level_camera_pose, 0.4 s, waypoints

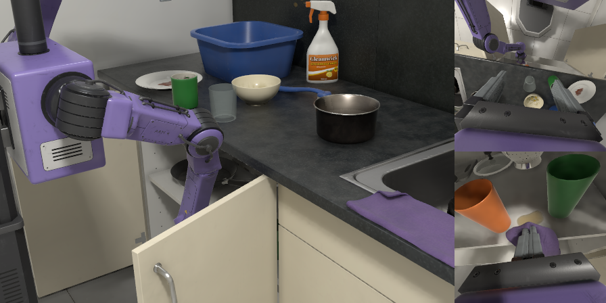R 8 906 1479, 66 58 47, 57 0 -82, 3. L -181 189 1455, 0 100 0, -53 0 85, 94. Camera 941, -2 39 92, 100 4 0
R502727620566558547557500418003 L455547614500600500447500585094

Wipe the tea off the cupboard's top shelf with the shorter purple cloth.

R511728626566558547558500418000
